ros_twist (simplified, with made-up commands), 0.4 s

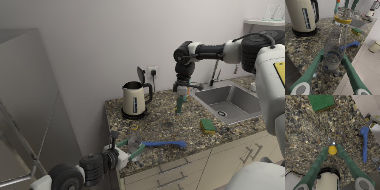R 533 -643 132, 0 0 -100, -62 78 0, 30. L 521 -320 85, 23 -88 -42, -97 -25 0, 53. Camera 155 -57 633, 65 -54 -52, -64 -77 0

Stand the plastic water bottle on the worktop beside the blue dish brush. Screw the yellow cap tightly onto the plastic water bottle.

right_twist: {linear: {x: 0.016, y: 0.161, z: 0.093}, angular: {x: 0.01, y: 0.00, z: 0.69}}
right_gripper: {position: 0.000}
left_twist: {linear: {x: 0.000, y: 0.000, z: 0.000}, angular: {x: 0.00, y: 0.00, z: 0.00}}
left_gripper: {position: 0.051}
